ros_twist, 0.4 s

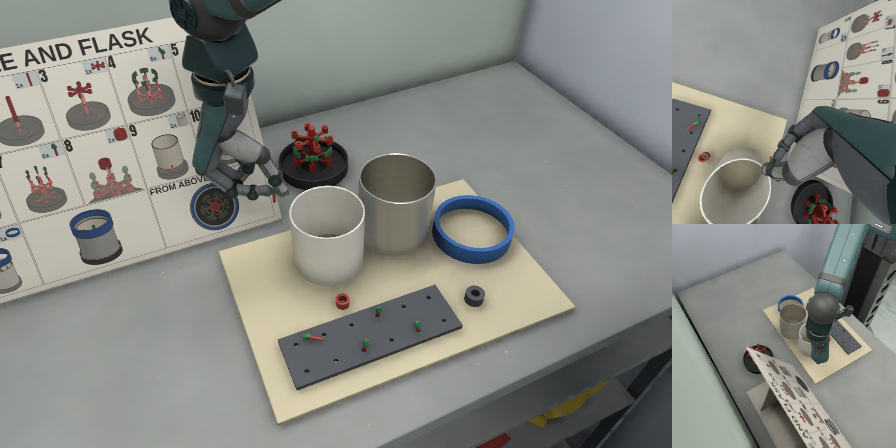R 606 279 124, -31 -50 -81, 43 68 -59, 2, tips 22 24 125, 20 41 114, 6 40 64. Base. Camera 131 447 573, 61 -34 -72, -50 -87 -1

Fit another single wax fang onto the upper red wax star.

twist: {linear: {x: 0.084, y: -0.096, z: 0.007}, angular: {x: 0.03, y: -0.01, z: -1.63}}
gripper: {position: 0.000}
thumb: {thumb_x: 0.000, thumb_y: 0.000, thumb_z: 0.000}
index: {index_x: 0.000, index_y: 0.000, index_z: 0.000}
middle: {middle_x: 0.000, middle_y: 0.000, middle_z: 0.000}
cmd_vel: {linear: {x: 0.000, y: 0.000}, angular: {z: 0.000}}
